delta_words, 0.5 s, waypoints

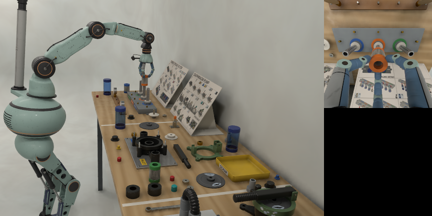R -93 438 2107, -3 100 -1, 24 2 97, 38, tips 0 -27 146, 24 14 146, -22 13 146. Base. Camera 641, 2 30 95, 100 -5 0

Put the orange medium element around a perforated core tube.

R left 1 down 25 near 1 tipaway 0 close 15t500513495i484491493m514491493 B500500500
